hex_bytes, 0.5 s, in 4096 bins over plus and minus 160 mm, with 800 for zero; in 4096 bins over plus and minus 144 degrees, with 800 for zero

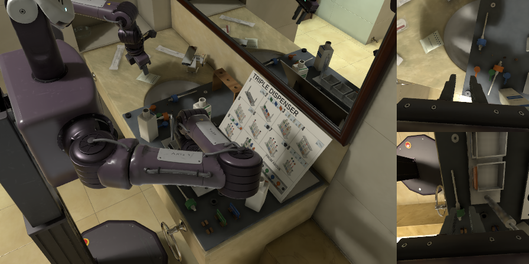R -22 962 666, 0 100 0, 87 0 50, 24. L -218 854 1143, 10 95 28, 58 17 -79, 27. Base. Camera 1080, 1 73 68, 100 -1 0

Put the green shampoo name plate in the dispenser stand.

2B3814881800800800C877FB8097F6800800800C1A800800800
